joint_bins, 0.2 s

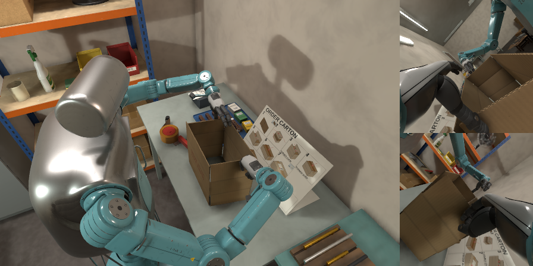R joints 50 19 -26 84 87 -84 -63, 511 -62 1029, 10 39 -91, -12 92 38, 9, tips 15 35 124, 21 59 126, 4 57 125. L joints 55 49 -41 88 125 -68 -69, 495 169 1077, 9 -55 -83, -2 83 -55, 96, tips 15 30 112, 21 -123 113, 4 -123 115. Torso joints 348. Base. Camera 192 -570 1795, 19 69 -70, 96 -29 -2

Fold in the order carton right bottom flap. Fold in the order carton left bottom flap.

132 123 121 130 119 131 137 25 128 128 128 128 128 128 128 128 128 134 120 120 129 116 132 141 255 128 128 128 128 128 128 128 128 128 128 128 128 128
